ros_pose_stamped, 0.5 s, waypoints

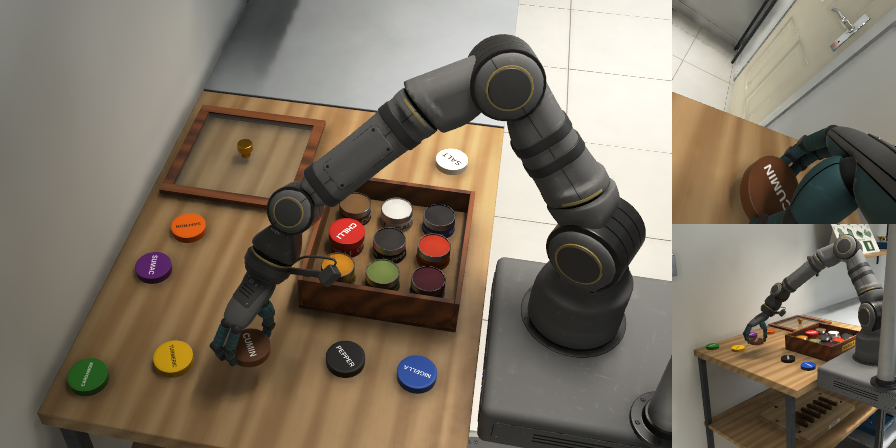R 504 151 892, 0 0 -100, 58 82 0, 50, tips 12 9 105, 17 72 105, 3 71 105. Base. Camera 233 846 1887, 14 -68 -72, -98 -20 -1
pose: {position: {x: 0.5041, y: 0.1514, z: 0.8922}, orientation: {x: 0.303, y: 0.953, z: 0.000, w: 0.002}}
gripper: {position: 0.0501}
thumb: {thumb_x: 0.0123, thumb_y: 0.0090, thumb_z: 0.1046}
index: {index_x: 0.0174, index_y: 0.0723, index_z: 0.1054}
middle: {middle_x: 0.0031, middle_y: 0.0710, middle_z: 0.1052}
base: {forward: 0.0000, left: 0.0000, turn_left: 0.000}

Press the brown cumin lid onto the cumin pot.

pose: {position: {x: 0.4484, y: -0.0553, z: 0.9281}, orientation: {x: 0.303, y: 0.953, z: -0.001, w: 0.001}}
gripper: {position: 0.0352}
thumb: {thumb_x: 0.0135, thumb_y: 0.0292, thumb_z: 0.1018}
index: {index_x: 0.0169, index_y: 0.0581, index_z: 0.1044}
middle: {middle_x: 0.0035, middle_y: 0.0630, middle_z: 0.1041}
base: {forward: 0.0000, left: 0.0001, turn_left: 0.000}
